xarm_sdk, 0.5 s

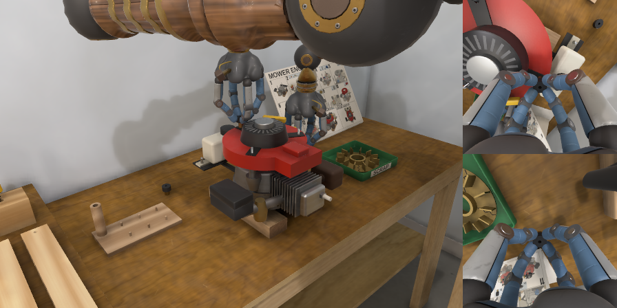R 747 -247 819, 0 0 -100, 87 50 0, 20, tips 0 -20 177, 20 0 177, 0 19 178, -20 -1 177. L 709 11 982, 1 0 -100, 18 98 0, 19, tips 0 20 177, 19 0 177, 0 -19 177, -20 0 177. Base. Camera -173 508 1373, 79 -41 -45, -48 -88 -4
right.set_servo_cartesian([746.7, -247.1, 819.1, 180.0, 0.0, 120.0])
right.set_gripper_position(86)
right.move_thumb(0.0, -19.8, 176.7)
right.move_index(19.5, -0.2, 177.1)
right.move_middle(0.0, 19.4, 177.5)
right.move_ring(-19.9, -0.6, 176.9)
left.set_servo_cartesian([709.3, 10.7, 982.2, -180.0, 0.3, 169.7])
left.set_gripper_position(83)
left.move_thumb(0.0, 19.5, 176.8)
left.move_index(19.1, -0.4, 176.7)
left.move_middle(0.0, -19.2, 177.0)
left.move_ring(-19.6, 0.5, 177.0)
base.move(0.0, 0.0, 0.0)

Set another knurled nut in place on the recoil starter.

right.set_servo_cartesian([746.7, -247.1, 819.5, 180.0, 0.1, 120.0])
right.set_gripper_position(20)
right.move_thumb(1.0, 2.2, 162.8)
right.move_index(-13.9, 3.7, 152.5)
right.move_middle(-1.6, -15.5, 151.5)
right.move_ring(9.2, -3.5, 157.8)
left.set_servo_cartesian([709.8, 11.2, 983.3, -180.0, 0.2, 116.1])
left.set_gripper_position(20)
left.move_thumb(0.0, -1.7, 163.2)
left.move_index(-12.9, 0.3, 154.7)
left.move_middle(0.5, 13.6, 154.1)
left.move_ring(12.9, -0.3, 154.8)
base.move(-0.1, 0.0, 0.0)
